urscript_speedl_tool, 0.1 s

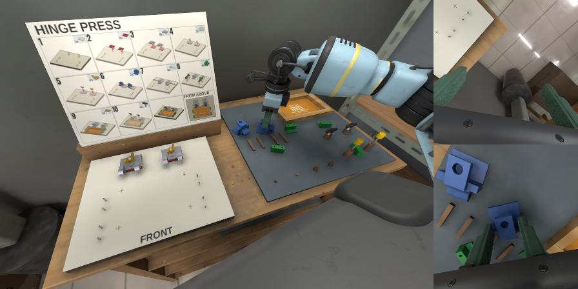R 175 370 447, 0 100 0, 35 0 94, 36. L -394 182 39, 0 100 -1, -65 0 -76, 110. Base. Head -25 48. Camera 423, 0 74 67, 100 0 0

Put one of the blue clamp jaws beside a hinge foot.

speedl(in_tool([0.001, 0.001, 0.011, 0.00, 0.00, 0.00]), a=5) # right
rq_move(255) # right
speedl(in_tool([0.000, 0.000, 0.000, 0.00, 0.00, 0.00]), a=5) # left
rq_move(0) # left
set_base([0.000, 0.000, 0.00])
set_head([0.00, 0.00])
